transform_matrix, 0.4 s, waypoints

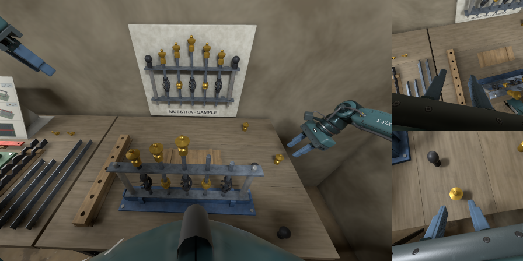R 505 -393 92, 1 47 -88, 100 -2 0, 41. L 486 375 424, 39 -18 -90, -45 -89 -1, 44. Base. Head 0 43. Camera 112 0 566, 73 0 -69, 0 -100 0
right matrix: 0.016 1.000 0.009 0.505 0.885 -0.018 0.466 -0.393 0.466 0.001 -0.885 0.092; gripper: 0.041
left matrix: 0.805 -0.449 0.388 0.486 -0.409 -0.893 -0.185 0.375 0.430 -0.010 -0.903 0.424; gripper: 0.044
base: 0.000 0.000 0.000
head: -0.002 0.755

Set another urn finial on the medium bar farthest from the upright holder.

right matrix: 0.016 1.000 0.008 0.505 0.884 -0.018 0.467 -0.354 0.467 0.000 -0.884 0.044; gripper: 0.051
left matrix: 0.805 -0.449 0.388 0.487 -0.410 -0.893 -0.185 0.375 0.430 -0.010 -0.903 0.424
